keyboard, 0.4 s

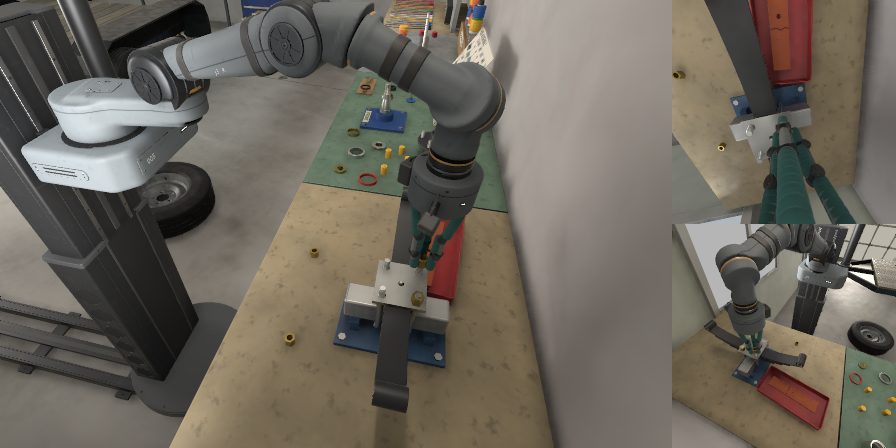R 165 485 435, -1 100 0, 95 0 32, 17. Base. Camera 669, 1 68 73, 100 -2 0

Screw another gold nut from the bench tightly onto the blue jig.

> f8 x8
